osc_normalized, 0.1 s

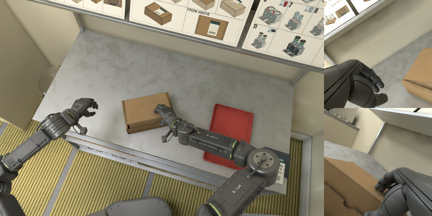R 529 -187 832, 24 32 -91, 92 22 32, 47, tips 12 10 105, 17 69 106, 4 72 106, -10 70 102, -23 77 91. L 555 76 937, 15 -28 -95, -90 35 -24, 10, tips 13 -28 105, 18 -51 105, 3 -51 105, -11 -51 102, -23 -53 92. Base. Camera 158 -130 1829, 38 -7 -92, -14 -99 2

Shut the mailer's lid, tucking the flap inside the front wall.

[-0.010, -0.001, -0.017, -0.023, 0.106, 0.003, -0.18, 0.000, 0.000, 0.000, 0.000, 0.000, 0.000, 0.000, 0.000, 0.000, 0.000, 0.000, 0.000, 0.000, -0.008, 0.001, 0.000, 0.000, 0.000, 0.000, 0.000, 0.000, 0.74, 0.000, 0.000, 0.000, 0.000, 0.000, 0.000, 0.000, 0.000, 0.000, 0.000, 0.000, 0.000, 0.000, 0.000, 0.000, 0.000, 0.000, 0.000]
